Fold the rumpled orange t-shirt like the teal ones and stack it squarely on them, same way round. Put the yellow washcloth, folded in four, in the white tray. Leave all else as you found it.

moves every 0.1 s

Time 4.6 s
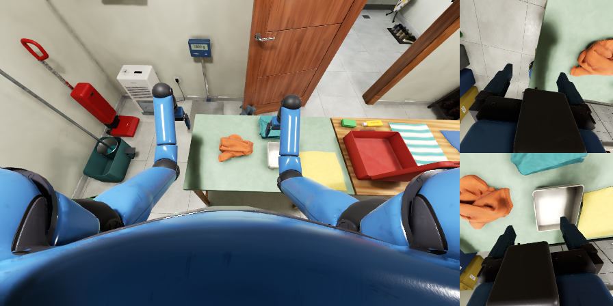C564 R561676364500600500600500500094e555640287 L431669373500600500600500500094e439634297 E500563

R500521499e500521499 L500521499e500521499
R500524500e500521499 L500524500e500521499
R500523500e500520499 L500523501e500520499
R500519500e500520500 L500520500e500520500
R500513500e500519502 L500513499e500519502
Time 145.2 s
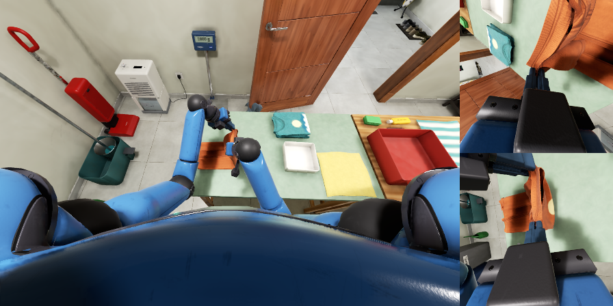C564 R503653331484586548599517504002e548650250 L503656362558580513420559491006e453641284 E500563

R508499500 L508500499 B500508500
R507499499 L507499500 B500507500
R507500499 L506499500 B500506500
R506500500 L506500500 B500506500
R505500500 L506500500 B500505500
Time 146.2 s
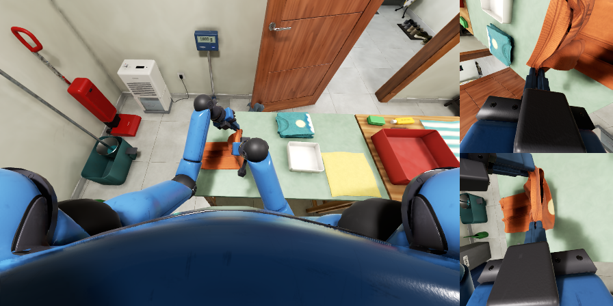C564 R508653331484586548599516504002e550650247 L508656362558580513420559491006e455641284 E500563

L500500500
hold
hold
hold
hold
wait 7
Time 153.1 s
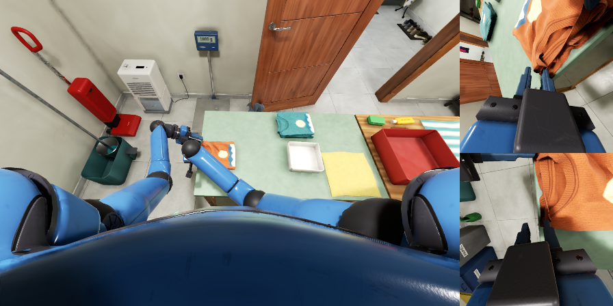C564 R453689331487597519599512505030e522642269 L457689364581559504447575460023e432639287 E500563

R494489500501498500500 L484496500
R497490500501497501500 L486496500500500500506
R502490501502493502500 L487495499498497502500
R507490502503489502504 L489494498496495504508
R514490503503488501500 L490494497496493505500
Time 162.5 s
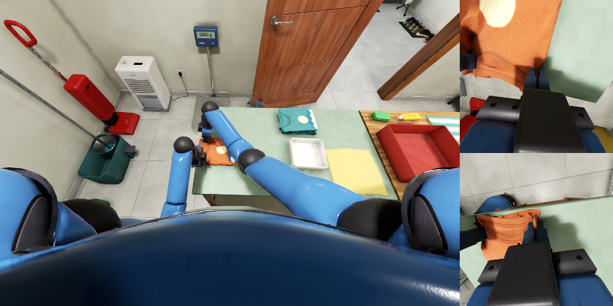C564 R463687363478597490500511599008e518622301 L464688329517598511500511401007e444651246 E500563

L500503501
L500503501
hold
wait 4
R501501499500500501500 L500500501501500500500
R502496499501500502500 L501496501502500499500
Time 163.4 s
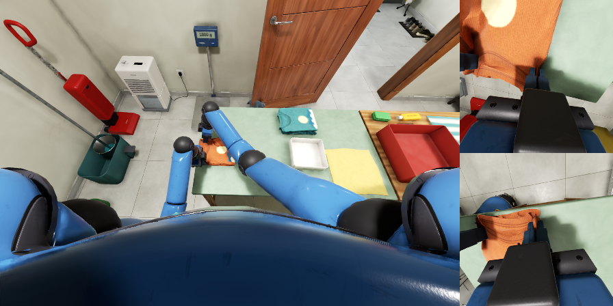C564 R464687363477597490500510599007e518623300 L464687329517598512500512401007e444650246 E500563

R502491500501500504500 L502490500504500499500
R503486500501500505500 L502485500505500499495
R503483500501500505500 L503482500506500498500
R502483499501501505500 L503482500506499498500
R502486500501501504500 L502486500505499499500
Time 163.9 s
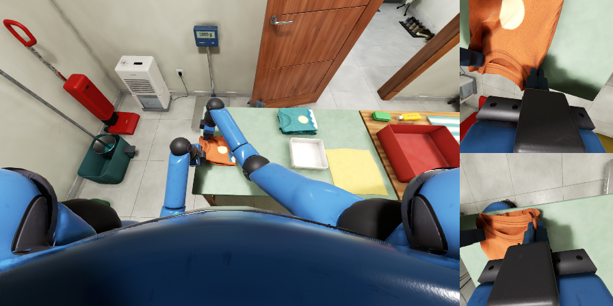C564 R465679362469595492500508600007e522627297 L465680329520596521501521402003e444650242 E500563

R501491500501500503500 L501491500503500499500
R501495500 L500496500
R500498500500500501500
hold
R500500500
hold
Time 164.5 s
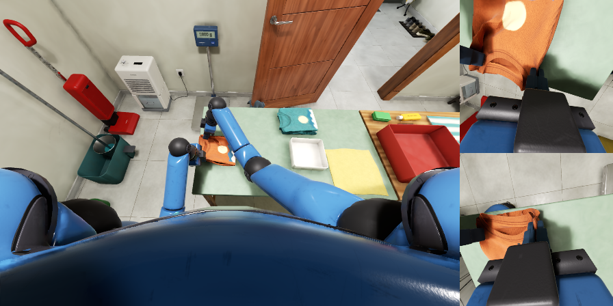C564 R465677362466594493500507600007e524629296 L465677329521595523501524403003e444650241 E500563

R501499500 L501498500501500500500
R502496501500500501500 L502495500502500500500
R504492501501500502500 L504492501504499500500
R507486501501500504500 L507487502506499501500
R510482502502501505500 L510483502507499501500
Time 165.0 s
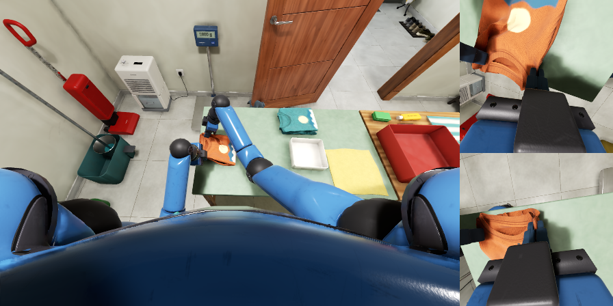C564 R468672363462592495500505600007e526630295 L468673330519593530502531405003e443650240 E500563

R513479503502501506500 L513479503509499500500
R514477504502500506500 L514477503510499501500
R515476504502500507500 L514476503510499501500
R514476504502501507500 L515476504510499501500
R515478504502501506500 L515478504510499501500
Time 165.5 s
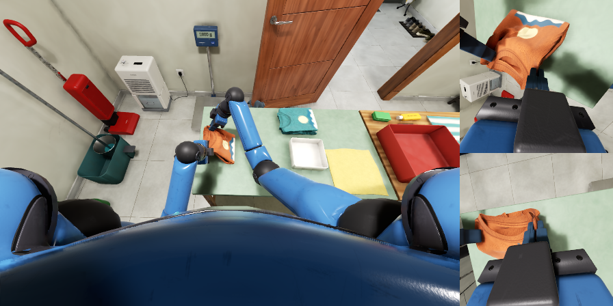C564 R476659365450587500501501600007e532633294 L476660332517586548503548412003e442650239 E500563

R515481505502500506500 L516480504509499500500
R515483505501500505500 L516482504507500500500
R517484505501500504500 L517484504505500501500
R519485506502500504500 L518485505504499501500
R520486507501501504500 L520485507503499500500
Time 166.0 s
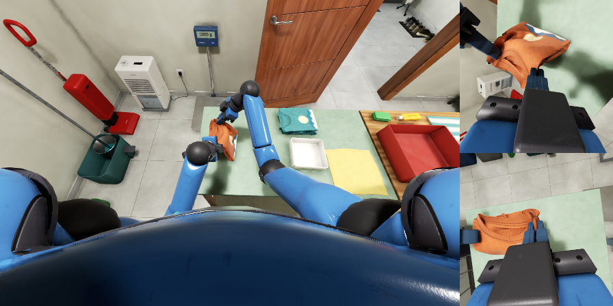C564 R485650368443582502501498600007e538633295 L485651334515581557504557418003e444650244 E500563

R520486508501501504500 L521486508503500500500
R521485508502500503500 L521487508504500501500
R521486508502500503500 L521486508504500501500
R519486508501500504500 L520486508504500500500
R518487508501500504500 L518486508504499500500
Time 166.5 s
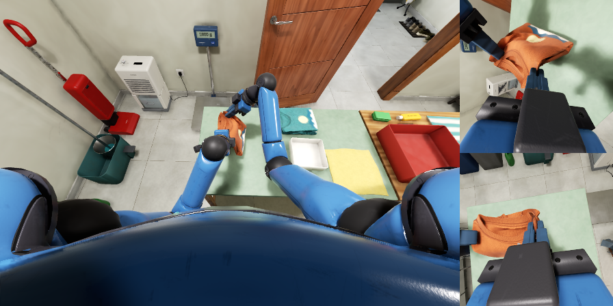C564 R495643372438578505502496600007e543632298 L496644338514577562504562422003e450650253 E500563

R516487508501501504500 L516486508504499500500
R514486508502501504500 L514486508504500500500
R511486508502500503500 L512486508503500501500
R509485508501500502500 L509486508502500501500
R508485508501501502500 L508485508502500500500
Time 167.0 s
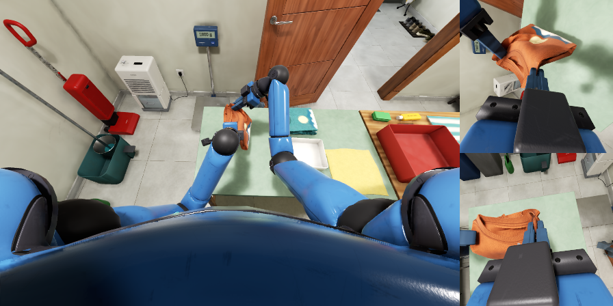C564 R503635377433573507503493600007e547630302 L503635344513573567504567426003e457648260 E500563

R508484509502501502500 L507484509
R507484509502500502500 L507484508502500500500
R506485508501500502500 L506485507
R505487506501500502500 L505487506
R503491504 L503490505501500500500
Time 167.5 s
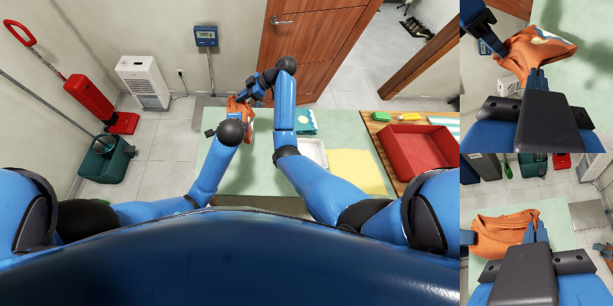C564 R507627381430571509504491600007e550626306 L507628348513572569504569427003e464645267 E500563

R501494503501501501500 L502494503
hold
hold
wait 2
B500499500
B501493500
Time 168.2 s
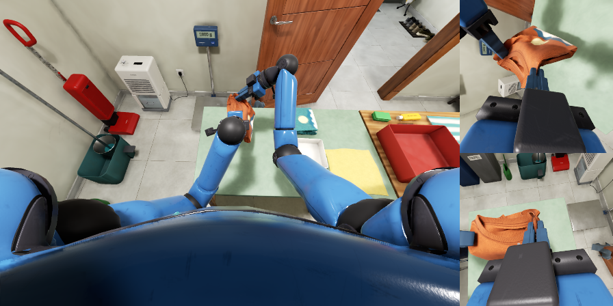C564 R507626382429570510505490599007e550626307 L507627348513571569504569428003e465645268 E500563

B503485500
R503500500 B504475500
B505467500
B507459500
B508452499
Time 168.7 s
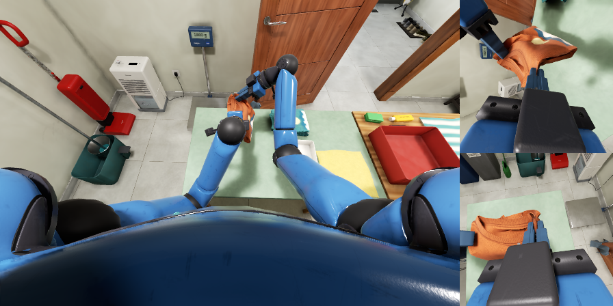C564 R507626382430570510505490599007e551626307 L507627348513571569504569428003e465645268 E500563

B509446499
B509442500
B510439500
B510437500
B511435500
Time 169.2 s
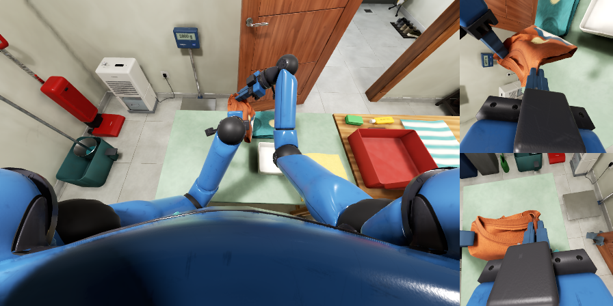C564 R507626381430570510505490599007e550626307 L507627348513571569504569428003e465645268 E500563

B511435500
B511436499
B510439499
B509443500
B508449500
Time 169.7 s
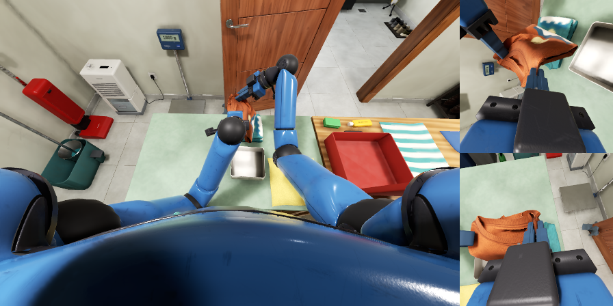C564 R507626381429570510505491599007e549626306 L507627348513571569504569428003e464645268 E500563

B507455500
B506461500
B505469500
B504478500
B502487499
